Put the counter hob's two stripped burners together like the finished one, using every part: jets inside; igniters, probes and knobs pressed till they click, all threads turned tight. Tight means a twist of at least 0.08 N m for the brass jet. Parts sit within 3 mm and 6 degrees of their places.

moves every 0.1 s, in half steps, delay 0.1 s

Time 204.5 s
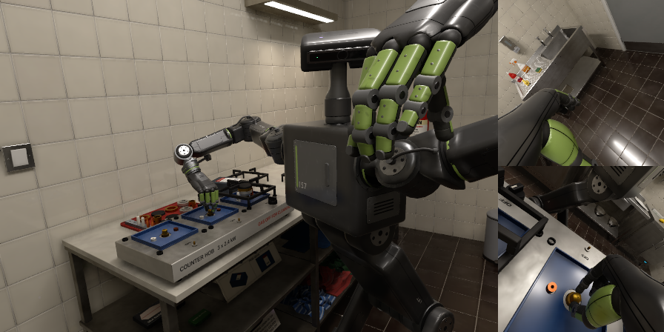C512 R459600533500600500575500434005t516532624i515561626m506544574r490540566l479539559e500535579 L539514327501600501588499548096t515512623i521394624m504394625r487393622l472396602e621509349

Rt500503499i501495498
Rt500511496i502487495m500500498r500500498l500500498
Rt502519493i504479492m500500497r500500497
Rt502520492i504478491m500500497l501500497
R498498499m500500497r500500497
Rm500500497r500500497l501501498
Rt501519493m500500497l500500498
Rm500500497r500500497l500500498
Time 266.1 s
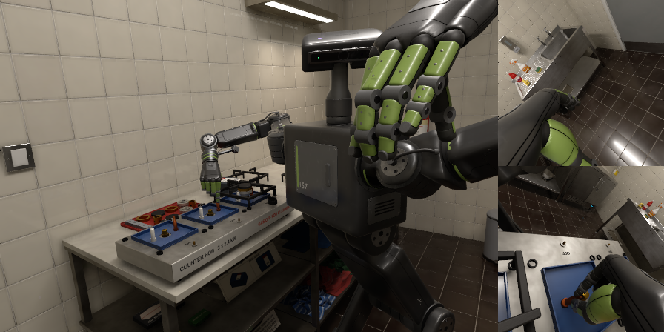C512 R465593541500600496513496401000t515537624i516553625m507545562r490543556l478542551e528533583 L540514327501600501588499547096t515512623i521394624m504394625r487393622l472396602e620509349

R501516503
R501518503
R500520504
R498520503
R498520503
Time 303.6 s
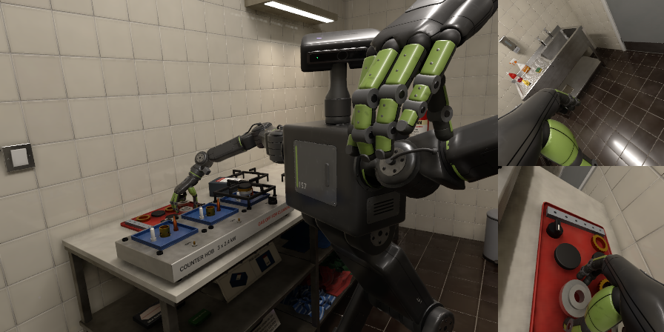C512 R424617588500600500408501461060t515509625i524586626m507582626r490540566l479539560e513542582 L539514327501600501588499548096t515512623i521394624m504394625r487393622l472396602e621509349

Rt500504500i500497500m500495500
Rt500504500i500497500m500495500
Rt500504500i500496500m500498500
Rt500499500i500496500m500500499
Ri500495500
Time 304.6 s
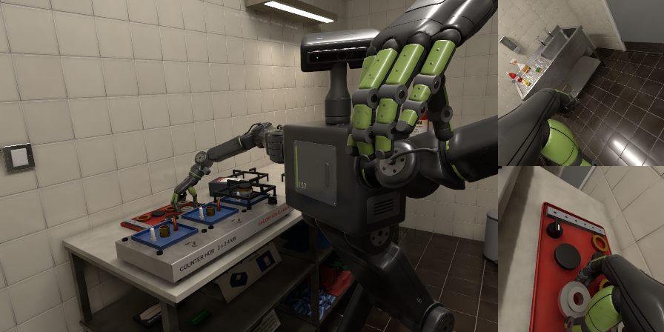C512 R424617588501600500408501461050t515512624i524577625m507577625r490540565l479539559e513542582 L539514327501600501588499548096t515512623i521394624m504394625r487393622l472396602e621509349

Rt501520497i499489498r500500497l501501497
Rt501521497i499487498m499489498r500500497
Rr500500497l501500498
Rr500500497l500500498
Rr500500497l500500498
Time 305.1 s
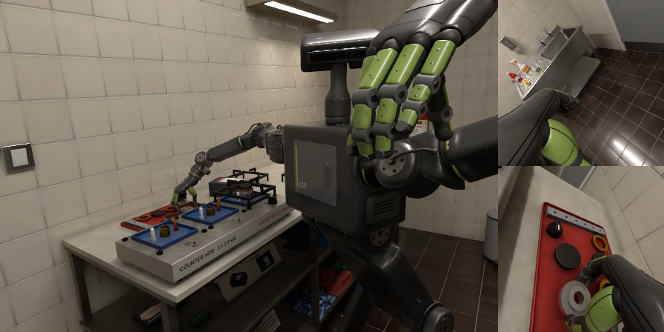C512 R424617588500600500408501461048t515513624i524576625m506576625r490540561l479540555e513542582 L539514327501600501588499548096t515512623i521394624m504394625r487393622l472396602e621509349

R499486497
R499468494500498500500r500501497l500501498
R502452482500492500500
R502444461500480500500
R502444437500470500500i499489498r499501499l500501499
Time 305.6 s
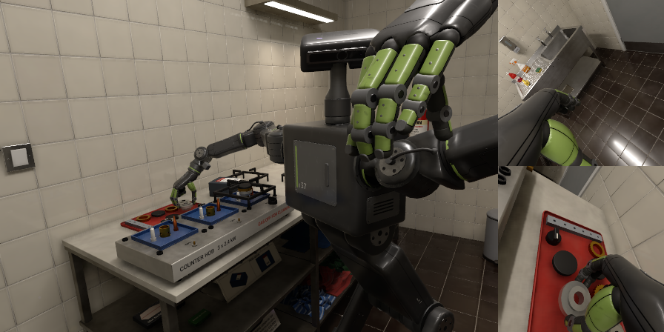C512 R425608584500600500411500454048t515513624i524576625m506576625r490541557l479541552e515540582 L539514327501600500588499548096t515512623i521394624m504394625r487393622l472396602e621509349

R502444416500464500500
R501448406500464500500
R502450401500464500500r500501499l500500499
R497456401500462500500
R484464402498462499500
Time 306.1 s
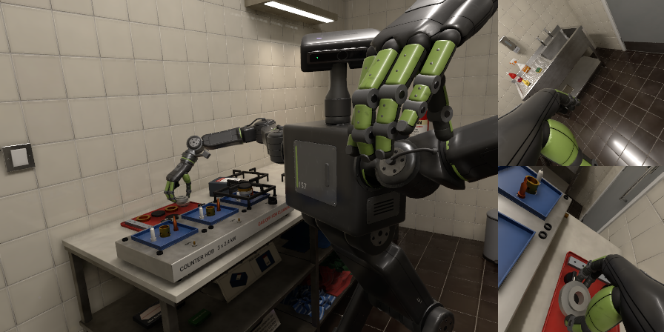C512 R425595560499600501431500428048t515513624i524576625m506576625r490542556l478542551e513538582 L539514327501600501588499548096t515512623i521394624m504394625r487393622l472396602e621509349

R474472400498462499500
R465474399500464500500
R469474400500464500500
R480474397498462499500
R495474397498462499500
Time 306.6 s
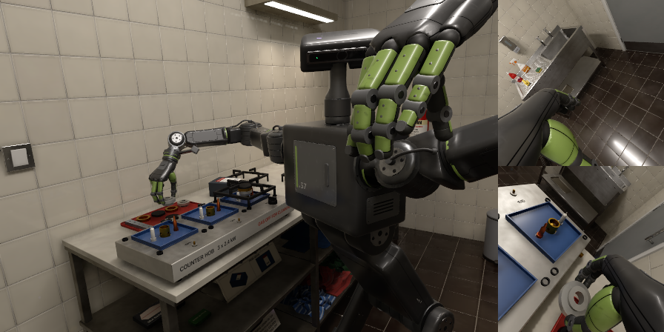C512 R418588533500600500460500408048t515513624i524576625m506576625r490542556l478541551e496540577 L539514327501600501588499548096t515512623i521394624m504394625r487393622l472396602e621509349

R506474397500464500500
R516474397500464500500
R521476397500464500500
R528482397498462499500
R533490400498462499500
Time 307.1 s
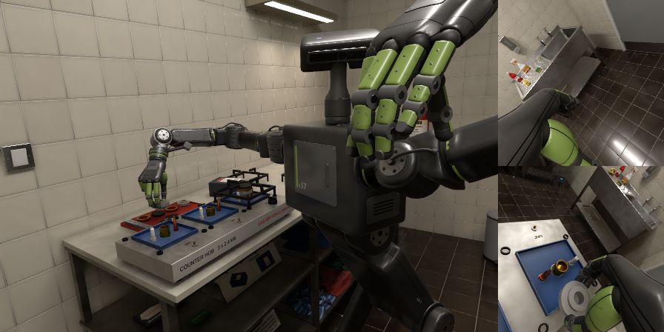C512 R422582505500600500493500400048t515513624i524576625m506576625r490542556l478541551e482542570 L539514327501600501588499548096t515512623i521394624m504394625r487393622l472396602e621509349

R530506417499468502500
R523522441499474502500
R516532468498482499500
R508532488
R504524498
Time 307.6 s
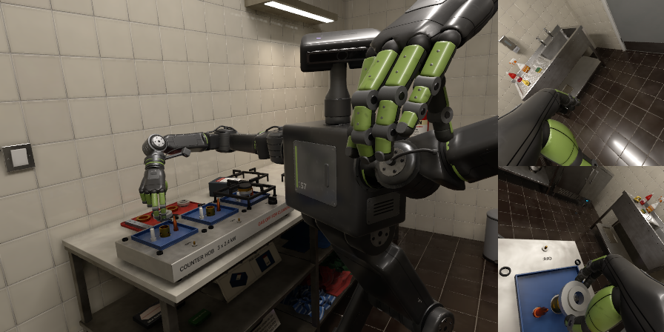C512 R427588491500600500514500401048t515513624i524576625m506576625r490542556l478541551e475544565 L539514327501600501588499548096t515512623i521394624m504394625r487393622l472396602e621509349

R502510501
hold
hold
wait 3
R501498503
hold
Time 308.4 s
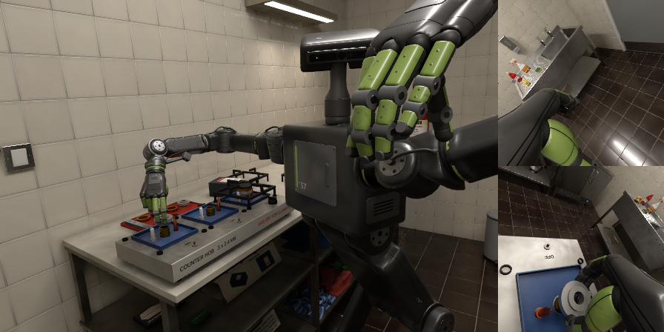C512 R428590492500600499514499401048t515513624i524576625m506576625r490542556l478541551e475544565 L539514327501600501588499548096t515512623i521394624m504394625r487393622l472396602e621509349

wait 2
R500500500
R500502500
R498504499
R498506499
R501506498m500490497r500501500
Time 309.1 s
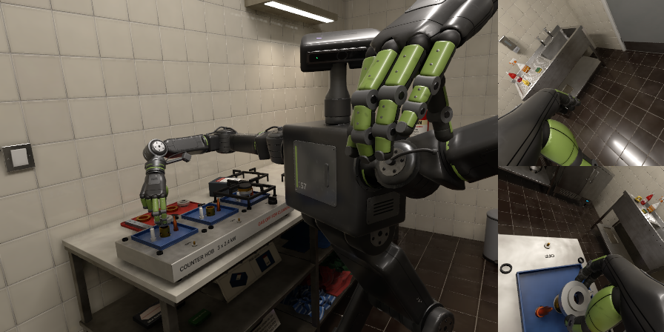C512 R427591492500600499514499401048t515513624i524576625m506576625r490542556l478541551e475544565 L539514327501600501588499548096t515512623i521394624m504394625r487393622l472396602e621509349

R501504498
R502504501
R502506501
R502508501
R500510500
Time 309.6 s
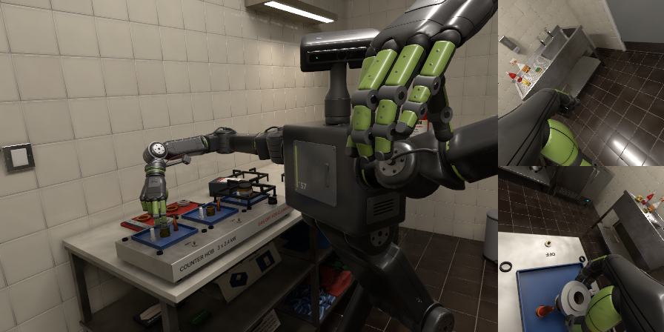C512 R427593491500600500514500401048t515513624i524576625m506576625r490543556l478541551e475544565 L539514327501600501588499548096t515512623i521394624m504394625r487393622l472396602e621509349

R500508500
R500508500
R502506501
hold
R502500501
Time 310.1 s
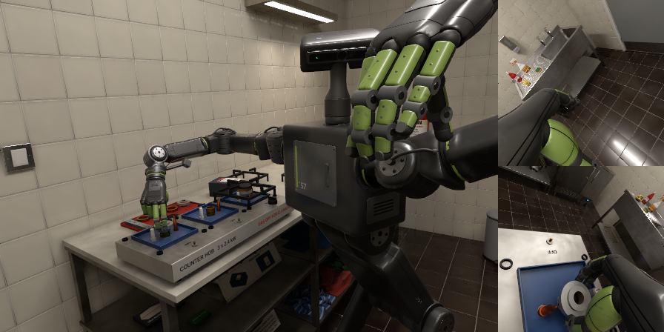C512 R427595491500600500514500401048t515513624i524576625m506576625r490543556l478541551e475545565 L539514327501600501588499548096t515512623i521394624m504394625r487393622l472396602e621509349

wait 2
R500500500
Rt501516498i499492499m500492498
Rt500506500i500497500m500497500
Rt500499500i500501500m500501500
Rt500497500i500503500m500503500
Rt500495500i500505500m500505500
Rt500490500i500513500m500513500r500498503l501499504
Rt500493500i500510500m500511500r500497504l500499503
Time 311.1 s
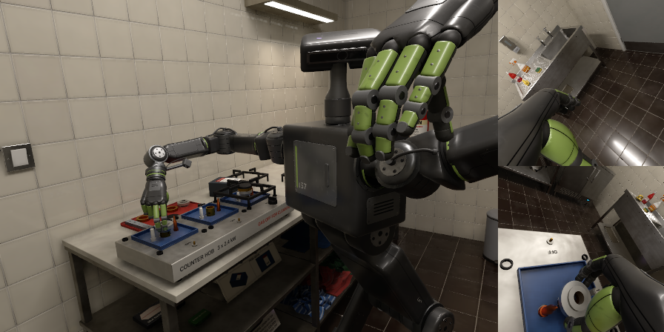C512 R427595491500600500514500401057t515508624i524581626m507581625r490543556l478541551e475545565 L539514327501600501588499548096t515512623i521394624m504394625r487393622l472396602e621509349

Rt500497500m500507500r500498507l501498506
Rm500501500l500499503
Rr500499503l500500503
Rr500500502l500500502
Rr500500502
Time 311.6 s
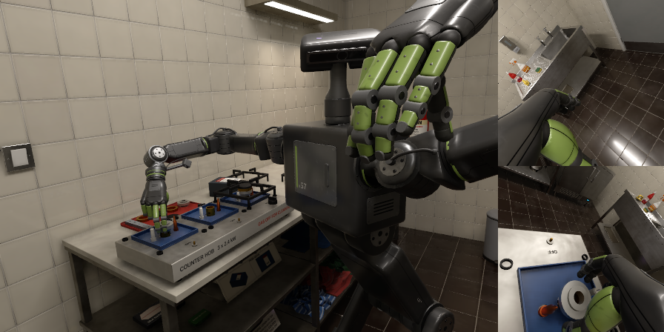C512 R427595491500600500514500401071t514503624i524590625m507590625r490540564l478539558e475545565 L539514327501600501588499548096t515512623i521394624m504394625r487393622l472396602e621509349

R500494500r500500502
R500478500l501500501
R501460503502502501500r500500501
R495448511502508501500
R487448525500516500500
R477466547500526500500
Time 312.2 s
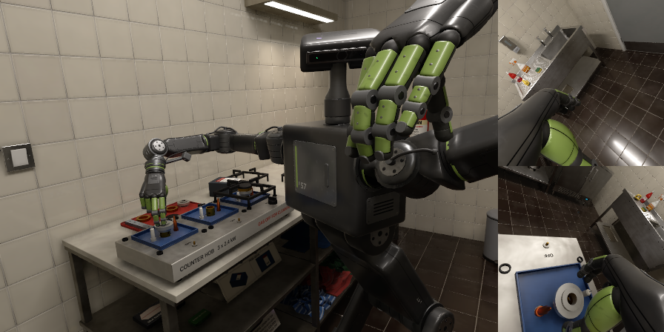C512 R426587493499600500510500400071t514503624i524590625m507589625r490540566l479539559e476543566 L539514327501600501588499548096t515512623i521394624m504394625r487393622l472396602e621509349

R468486568500532500500
R464502579500536500500
R466510583500536500500
R470514583500536500500
R477516585500536500500
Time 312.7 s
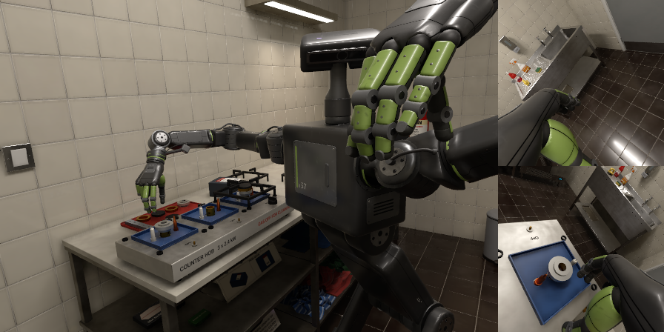C512 R418585512500600500479500402071t514503624i524590625m507589625r490540566l479539559e485541572 L539514327501600501588499548096t515512623i521394624m504394625r487393622l472396602e621509349

R488516585500538500500e546500525 Le498500499
R500516585500536500500
R513514584500536500500
R522516585503536499500
R525516583502536501500
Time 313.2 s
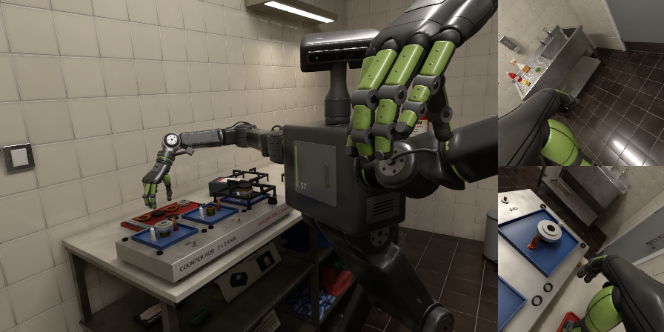C512 R416590532500600499451500413071t514503624i524590625m507589625r490540566l479539559e496541578 L539514327501600501588499548096t515512623i521394624m504394625r487393622l472396602e620509349

R524516584500536500500
R517516585500536500500
R505516584500536500500
R498516584500536500500
R493516586502536501500
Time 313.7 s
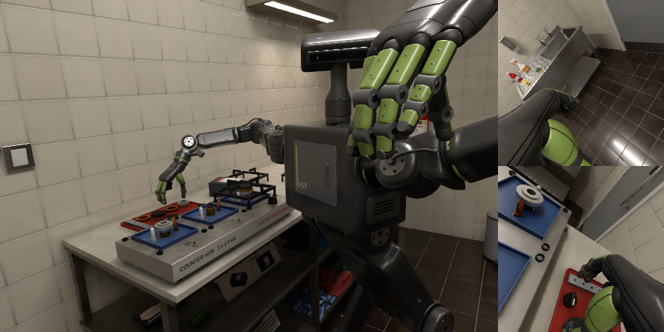C512 R421595558500600499422500437071t514503624i524590625m507589625r490540566l479539559e512538582 L539514327501600501588499548096t515512623i521394624m504394625r487393622l472396602e620509349

R490516586503536499500
R490516586501536498500
R492516587500536500500
R492516587502536501500
R492516587502536501500
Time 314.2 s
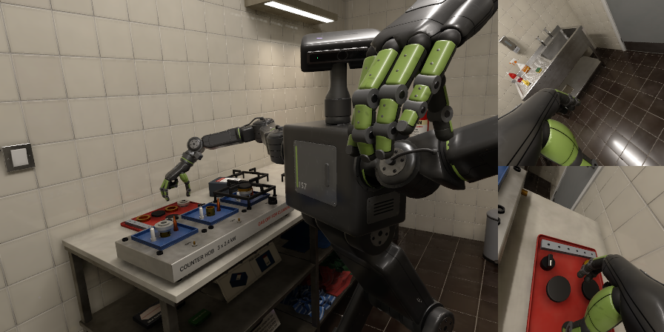C512 R419599582500600500406500466071t514503624i524590625m507589625r490540566l479539559e513538582 L539514327501600501588499548096t515512623i521394624m504394625r487393622l472396602e620509349

R491516584500536500500
R491516584500536500500
R491516584503536499500
R493514574503530499500
R494510561502526501500
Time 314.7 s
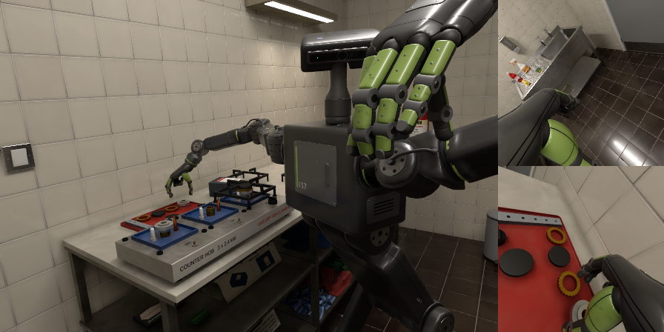C512 R417604605500600500400500499071t514503624i524590625m507589625r490540566l479539559e508539581 L539514327501600501588499548096t515512623i521394624m504394625r487393622l472396602e620509349

R495506544502520501500
R496502528500512500500
R499500513501506498500
hold
R499498497
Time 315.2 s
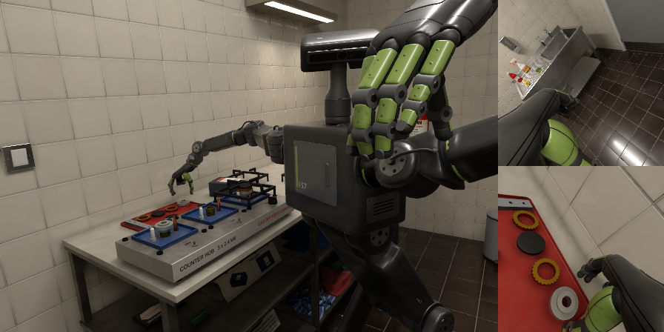C512 R416606614501600500401501512071t514503624i524590625m507589625r490540566l479539559e505539580 L539514327501600501588499548096t515512623i521394624m504394625r487393622l472396602e620509349

hold
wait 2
R499498497
R499498494
hold
hold
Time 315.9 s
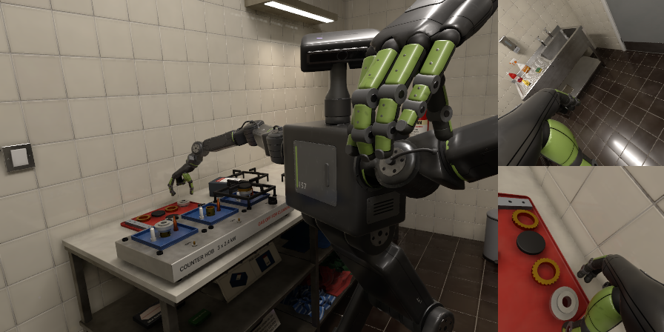C512 R416606613501600500401501512071t514503624i524590625m507589625r490540566l479539559e505539580 L539514327501600501588499548096t515512623i521394624m504394625r487393622l472396602e620509349

hold
R501506498
R501516498499500502500
R501524498
R501528498
R499528497
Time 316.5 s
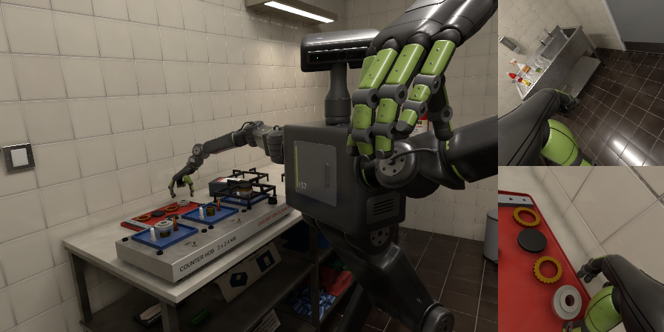C512 R416610614500600499401500512071t514503624i524590625m507589625r490540566l479539559e504541580 L539514327501600501588499548096t515512623i521394624m504394625r487393622l472396602e620509349

R499528497502500501500
R499522497
R501514498
hold
hold
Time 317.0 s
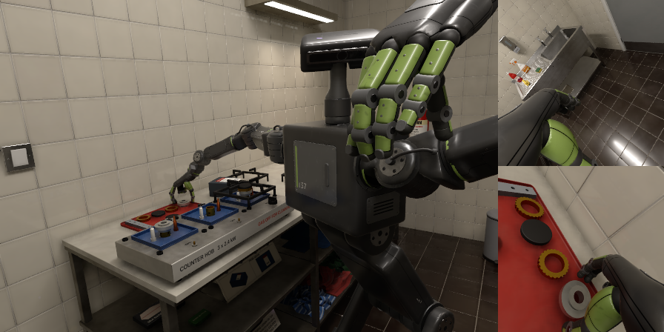C512 R416617614499600500401499512071t514503624i524590625m507589625r490540566l479539559e503542580 L539514327501600501588499548096t515512623i521394624m504394625r487393622l472396602e620509349

R499498497
hold
Rt501505500i500495500m500495500
hold
Rt500505500i500495500m500495500
Rt500504500i500495500m500495500
Rt500504500i500495500m500495500
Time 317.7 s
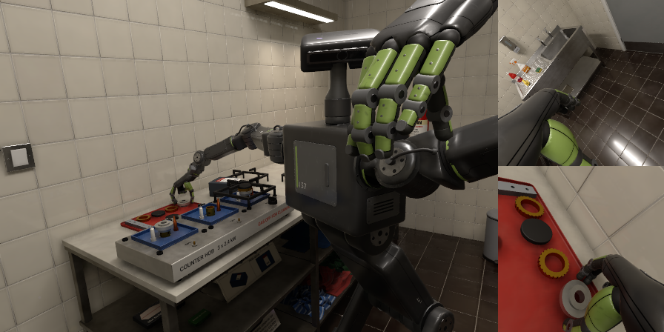C512 R416617613499600500401499512061t515508624i524584625m506584625r490540566l479539559e503542580 L539514327501600501588499548096t515512623i521394624m504394625r487393622l472396602e620509349

Rt500504500i500495500m500495500
Rt500504500i500495500m500495500
Rt500504500i500499500m500495500
Rt500499500m500495500
Rt500504500i499498500m500499500
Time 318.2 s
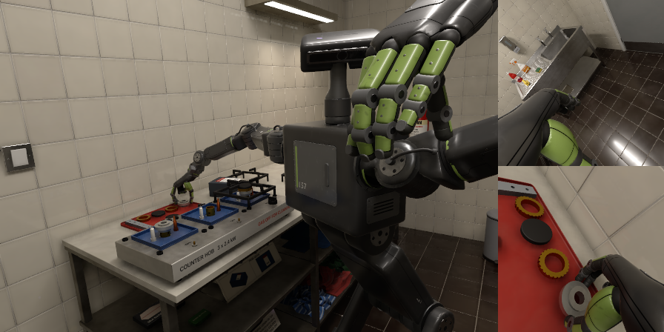C512 R416617613499600500401499512051t515512624i524580626m506577626r490540566l479539559e503542580 L539514327501600501588499548096t515512623i521394624m504394625r487393622l472396602e620509349

Rt501512499i499493500m500496499r500500498l500500499
Rt501521497i499490498m500493497r500500497l500500497
Rt501521496i499490498m500491497
Rt501522496i499488498m499489497r500500497l501500497
Rr500500497
Rl501501498
Rr500500497l500500498
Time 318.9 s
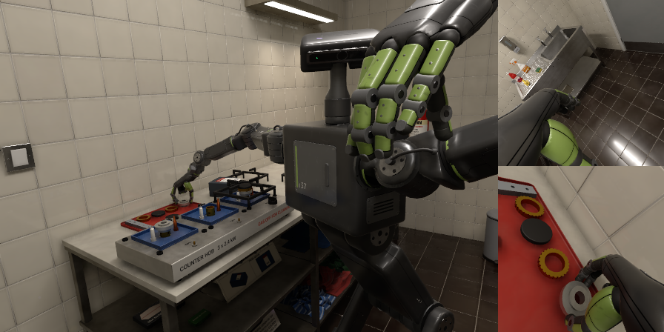C512 R416617614499600500401499512048t515514624i524578625m506576625r490540561l479539555e503542580 L539514327501600501588499548096t515512623i521394624m504394625r487393622l472396602e620509349

R499494497
R500478496r500501497l500500498
R503460492500498500500
R507454485500488500500
R515458474500476500500r499501499l500501499
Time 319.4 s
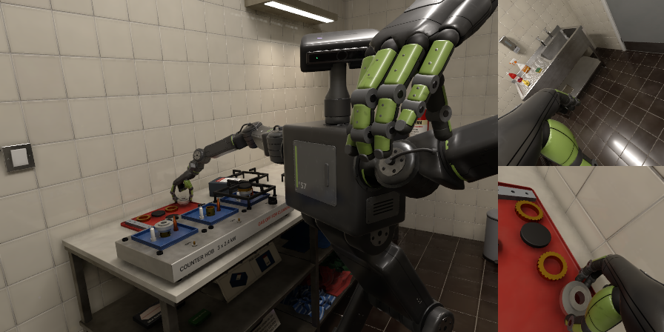C512 R417611613499600500401499511048t515514624i524578625m506576625r490541558l479540552e506540581 L539514327501600500588499548096t515512623i521394624m504394625r487393622l472396602e620509349

R521464459500468500500
R526470448500464500500
R529472440500462500500r500501499l500501499
R530474438500462500500
R530476438498464499500
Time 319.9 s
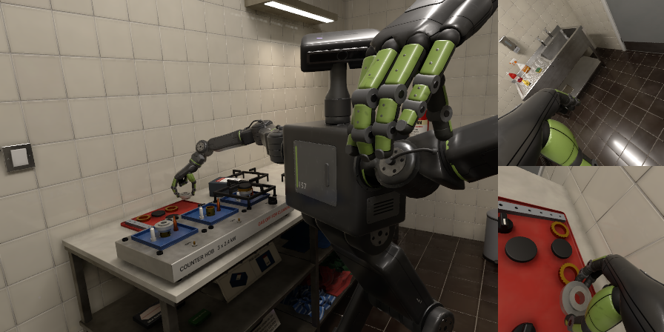C512 R423603601499600500402499480048t515514624i524578625m506576625r490542557l478541551e516539582 L539514327501600500588499548096t515512623i521394624m504394625r487393622l472396602e620509349

R530476438498464499500
R530476438498464499500
R529476440500464500500
R529476440500464500500e521506501
R527476439499464497500e516510501
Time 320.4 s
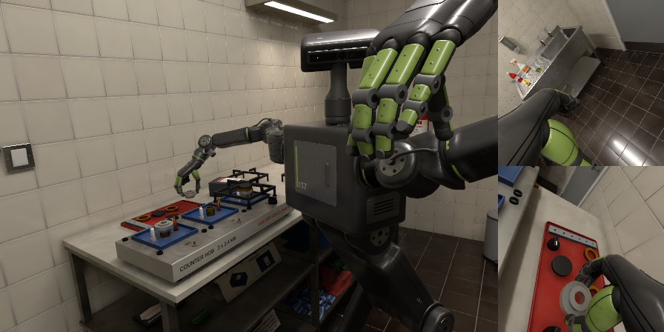C512 R431598585499600500414499448048t515514624i524578625m506576625r490542556l478542551e523539583 L539514327501600500588499548096t515512623i521394624m504394625r487393622l472396602e620509349

R528476437499462497500e514504500
R526476438500462500500
R526476438500464500500
R526476438498464499500
R528476437498464499500
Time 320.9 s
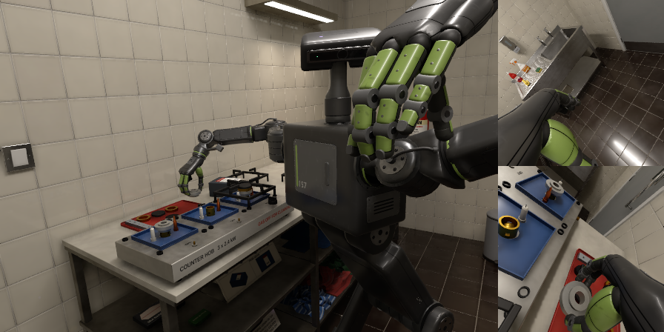C512 R439592569499600500437500422048t515514624i524578625m506576625r490542556l478542551e525540583 L539514327501600501588499548096t515512623i521394624m504394625r487393622l472396602e621509349

R529476440498464499500
R529476440501464498500
R529476440501464498500
R529476440498464499500
R530478438498462499500
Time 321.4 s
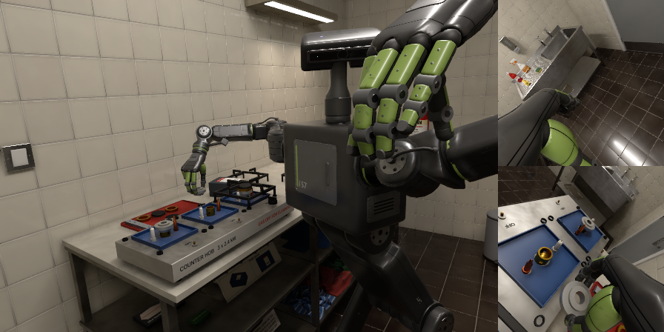C512 R447586553500600501466500406048t515514624i524578625m506576625r490542556l478542551e525539583 L539514327501600501588499548096t515512623i521394624m504394625r487393622l472396602e621509349

R530482438500462500500
R531486441500464500500
R531492444498464499500
R529502447498466499500
R521516459500472500500
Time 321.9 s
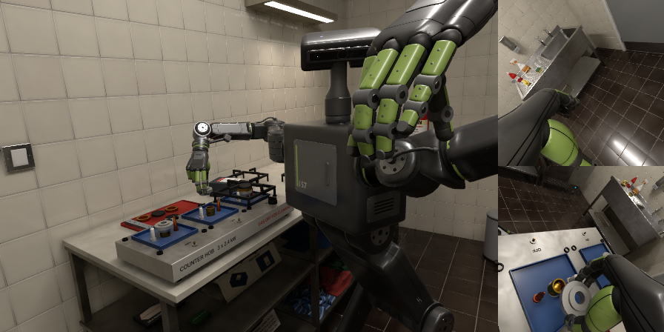C512 R456582537500600500500500400048t515514624i524578625m506576625r490542556l478542551e522539583 L539514327501600501588499548096t515512623i521394624m504394625r487393622l472396602e621509349

R515526474501478498500
R507530485501488498500
R502530494498496499500
R498518499
R500504500500500500500
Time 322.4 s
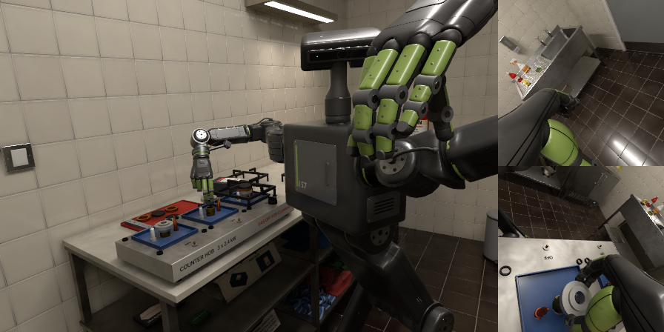C512 R459589532500600500514500401048t515514624i524578625m506576625r490542556l478542551e520539583 L539514327501600501588499548096t515512623i521394624m504394625r487393622l472396602e621509349

hold
hold
Rt500521497m501490498r500501499
hold
R497500501
